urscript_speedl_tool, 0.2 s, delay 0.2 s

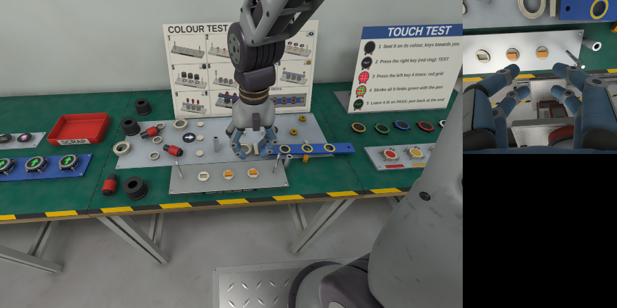R 54 406 349, 5 100 -7, 100 -5 6, 45, tips 18 -35 147, 18 26 147, -18 24 147, -18 -24 147. Base. Head -4 51. Camera 546, 0 78 63, 100 0 0

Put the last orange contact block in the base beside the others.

speedl(in_tool([0.015, 0.089, 0.003, 0.02, 0.04, 0.05]), a=5)
rq_move(204)
set_thumb([0.000, 0.008, 0.000])
set_index([0.000, 0.000, 0.000])
set_middle([0.000, 0.000, 0.000])
set_ring([0.000, 0.000, 0.000])
set_base([0.000, 0.000, 0.00])
set_head([0.00, 0.00])
